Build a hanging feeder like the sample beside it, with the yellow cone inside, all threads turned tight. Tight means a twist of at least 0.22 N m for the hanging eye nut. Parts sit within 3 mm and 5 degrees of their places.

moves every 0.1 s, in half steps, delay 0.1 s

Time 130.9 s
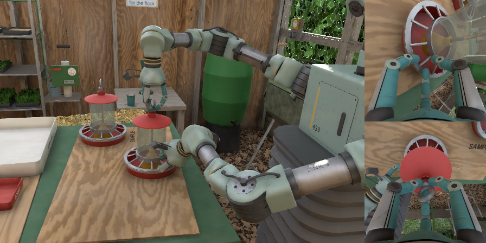C522 R473594509500600500552500585016t500485645i515507645m487509646e534539546 L487640491457569558459428556029t500523647i520489647m481489646e540603393

R501496497500666500500 Li501485502
R501496497500666500500 L502522495
R501498497500666500500i484497493m512489492e491526499 Li501485502m495482503
R503496497500668500500
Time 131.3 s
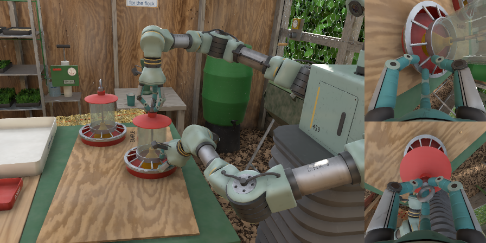C522 R473594509500600500599500516016t500485645i515507645m487509646e533542546 L487640491457569558459428556029t500523647i520489647m480489646e540603392

R503496497500668500500
R502496495500668500500
R502496495500666500500
R502496495500666500500 Li502486502
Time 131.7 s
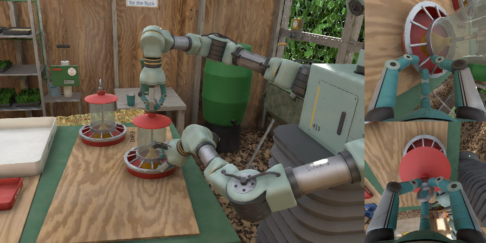C522 R473595510500600500576500435016t500485645i514507645m486507646e532546547 L487640491457569558459428556030t500523647i519488647m480488647e540603393

R501496496500666500500
R501496497500668500500 Lm495483503
R501496497500668500500
R501496497500668500500t500510495i486497493m514492492 Li503486503
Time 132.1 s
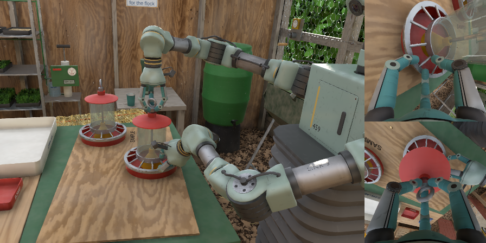C522 R473595509500600500499500400016t500484645i513507645m485507646e532549547 L487640491456569558459428556030t500523647i519488646m480488647e540603393

R501496497500666500500
R501496497500666500500
R501496497500666500500 Li504487503
R501496497500658500500
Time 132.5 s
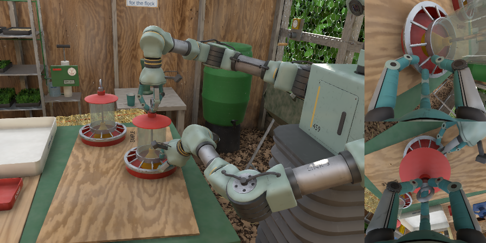C522 R473595509500600500424500436016t500485645i513507645m485507646e531553546 L487640491456569558459428556030t500523647i519488647m480488647e540603393

R501496497500648500500e490532489 Li504487502
R502496499499620498500
R502496499499578498500
hold
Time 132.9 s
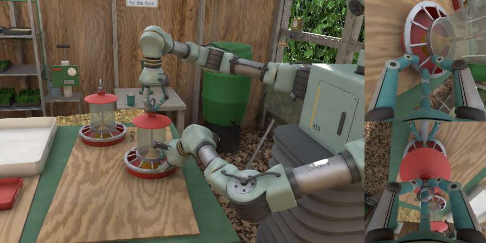C522 R473595509500600500400500504016t500485645i513508645m485508646e530557545 L487640491457569558459428556030t500523647i519488646m480488647e540603393

R502496499500516500500 Li505487503
hold
hold
hold
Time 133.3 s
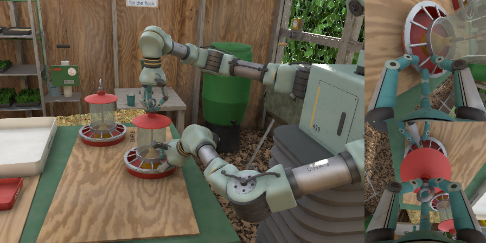C522 R473595509500600500401500516016t500485645i513508645m485508646e530558545 L487640491457569558459428556030t500523647i519488646m480488647e540603393

Ri487495494m515492492 Li505488503
hold
hold
Li506488503
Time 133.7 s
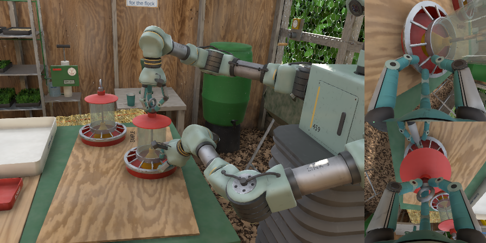C522 R474595509500600500401500516016t500485645i513508645m485508646e530558545 L487640491457569558459428556030t500523647i519488646m480488647e540603393

Lm495483503
hold
hold
hold
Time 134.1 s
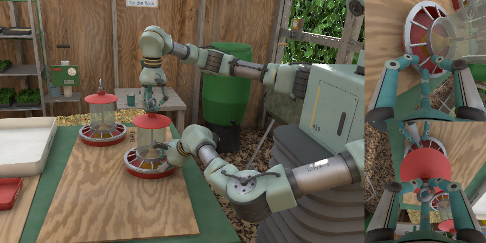C522 R473595509500600500401500516016t500485645i513508645m485508646e530558545 L487640491457569558459428556030t500523647i519488646m480489647e540603393

Li506488503
hold
hold
hold
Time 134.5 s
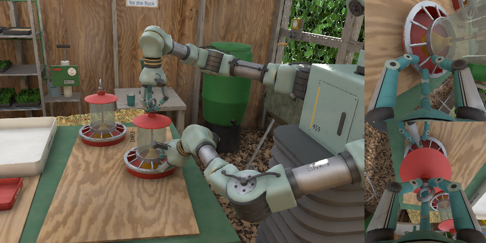C522 R473595509500600500401500516016t500485645i513508645m485508646e530558545 L487640491457569558459428556030t500523647i520488646m480489646e540603393

R500496500500498500500t500507497i490496495m512494494
R500494500500488500500t500502499i497499498m504498498
R498494501501448502500t500499500i501500500m499500500 Li507488503
R500494500501404502500t500498500i502501500m498501500
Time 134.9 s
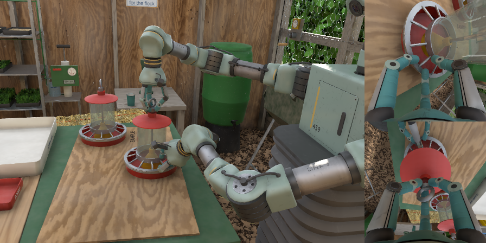C522 R473594509500600500400500510018t500484645i514508646m484508646e530557545 L487640491457569558459428556030t500523647i520488646m480489646e540603393

R500496500501368502500t500497500i503502500m498502500
R500498500500350500500t500497500i503502500m497502500
R500498500500344500500t500498499 Lm494483503
R500498500500342500500t500498500i502501500m498502500 L502524495
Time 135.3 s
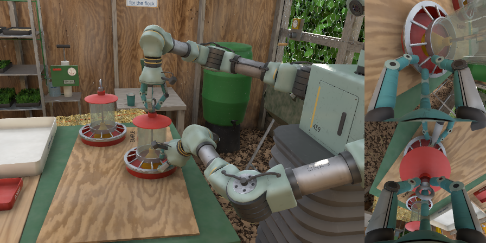C522 R473594509500600500418500442025t500480645i518510646m481510646e531553546 L487640491456569558459428556030t500523647i520488647m481489646e540603393

R501498497500340500500t500498500i502501500
R501498497500340500500t500497501i502501501m499501500 Lm493482503
R501498497500340500500i502501501m499501500 Li506488503
R502498499500340500500
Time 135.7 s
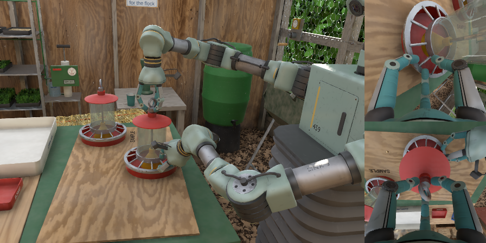C522 R473594509500600500488500401030t500477646i520511646m480511646e532549546 L487640491456569558459428556030t500523647i520488647m481489646e540603393

R502498499500340500500
R502500499500340500500 Lm492482503
R500498500500338500500
R499498498500338500500
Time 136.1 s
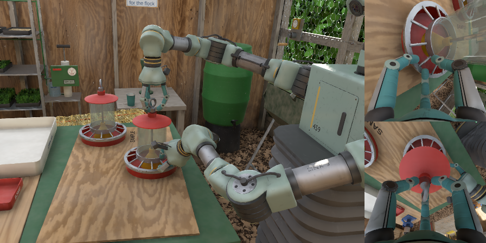C522 R473594509500600500565500424031t500477646i520511647m480512646e532546546 L487640491456569558459428556030t500523647i520489646m481489646e540603393

R501498497500338500500 Lm492482504
R501498497500340500500
R502498499500340500500
R502498499500340500500e498490494
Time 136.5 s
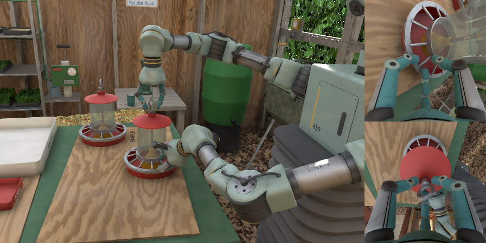C522 R473594509501600500600499497031t500477646i520511647m479512646e533542546 L487640491457569558459428556030t500523647i520489646m481489646e540603393

R502498499498340501500 Lm491482504
R502500499498340501500
R500498500498340501500
R500498500500340500500
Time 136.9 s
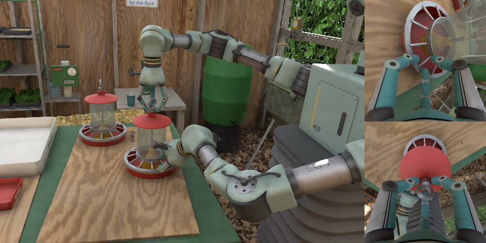C522 R473594509500600500569500572031t500477646i520511647m479512646e533541546 L487640491457569558459428556030t500523647i520489646m481489646e540603393

R499498498500340500500
R501498497500338500500
R501498497500338500500 Lm490482504
R502498499500338500500
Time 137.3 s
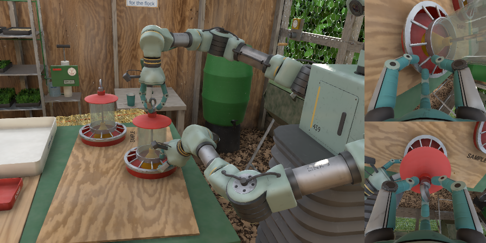C522 R473594509500600500493500600031t500477646i520511647m479512646e534538545 L487640491457569558459428556030t500523647i520489646m481489646e540603393

R502498499500340500500
R500498500500340500500
R502498499500340500500
R502498499500346500500
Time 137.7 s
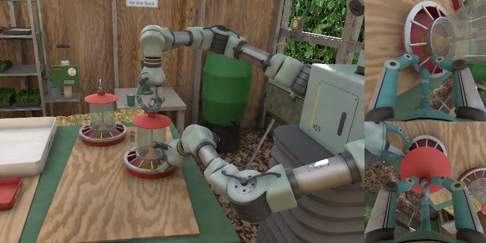C522 R473594509500600500421500562031t500477646i520511647m479512646e534536545 L487640491457569558459428556030t500523647i520489646m481489646e540603393

R501498497500386500500 Lm490481504
R499498498500432500500
R499498498500470500500 Lm489481504
hold
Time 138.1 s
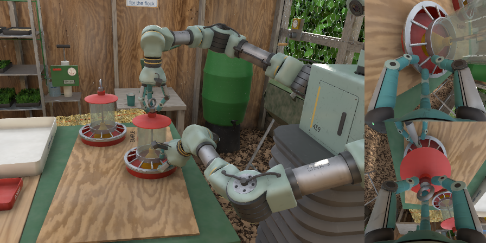C522 R473594509500600500401500517031t500477646i520511647m479512646e534535545 L487640491457569558459428556030t500523647i520488646m481489646e540603393

hold
R502498499
Li506488504
Rt500504500i496498500m504498500
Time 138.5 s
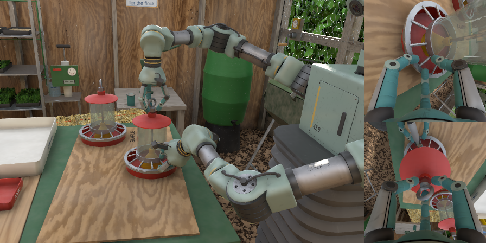C522 R473594509500600500401500516031t500477646i520511647m479512646e534535545 L487640491457569558459428556030t500523647i520489647m481489646e540603393

R502498499499502498500
R502498499499504498500i496498500 Lm489481504
R500500500499506498500t500504500i496498500m504498500
R501500497500514500500t500500501i499500500m501500500 Li507488503
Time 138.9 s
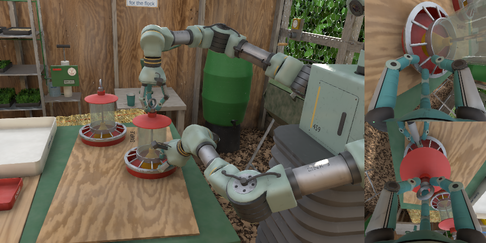C522 R473594509500600500401500517022t500481646i516509647m483510646e534535545 L487640491456569558459428556029t500523647i519489647m480489647e540603393

R501500497500530500500t500503499i495497498m505497498
R501498497500558500500t500506497i490494495m509495495
R502498499500596500500t500505498i493496497m507496497
R502498499500630500500t500505498i492496496m507495496 Li507487503
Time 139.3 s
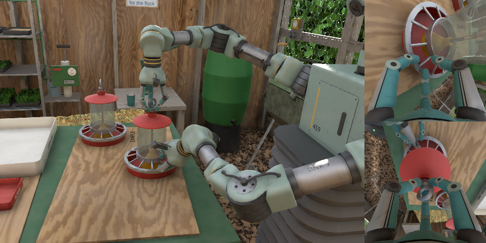C522 R473594509500600500408500540018t500483646i514507646m486510646e534536545 L487640491456569558459428556029t500523647i519489647m480489646e540603393

R502498499500652500500t500506497i490496495m508493495 Lm488481505
R502498499500662500500t500507497i489496495m508492495 Lm488481504
R501496497500666500500m508491495
R501496497500668500500i489497495 Li508487503
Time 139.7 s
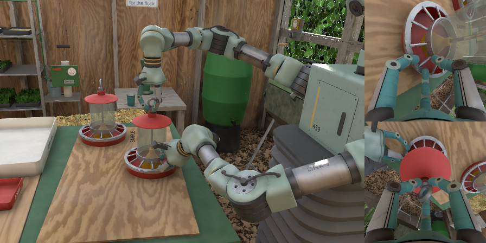C522 R473594509500600500465500594017t500483645i514507646m486510645e534537546 L487640491457569558459428556029t500523647i519489647m480489647e540603392

R501496497500668500500t500507496i488496494m509490494
R501496497500668500500t500509496i486495493m511489493
R501496497500668500500t500510495i485494492m512488492
R501496497500668500500
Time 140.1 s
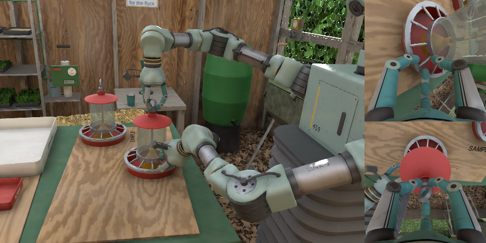C522 R473594510500600500549500587016t500484645i513507646m486510645e534540546 L487640491457569558459428556030t500523647i519488647m480489647e540603392

R501496497502668499500 Li509488503m488480504
R501496497502668499500
R501496496500668500500
R501496496500668500500
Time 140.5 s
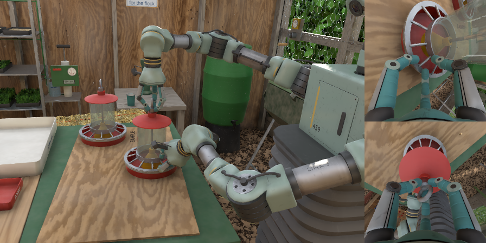C522 R473595510500600500598500519016t500484645i513507645m486509645e533542546 L487640491457569558459428556030t500523647i519488647m480489647e540603392

R501496497500668500500e490528497
R501496497500668500500 Li509488503
R499496498500668500500
R499496498500668500500
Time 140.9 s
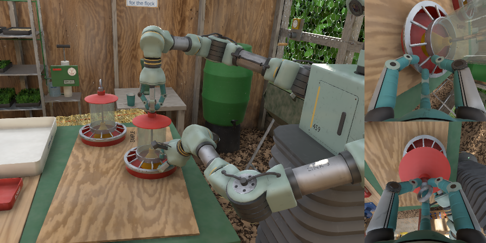C522 R473595509500600500578500437016t500484645i513507645m486509645e532546547 L487640491457569558459428556030t500523647i520488647m480489647e540603392

R499496498500668500500i485495492m511487492
R499496498502668499500
R500496500502668499500
R500496500502668499500
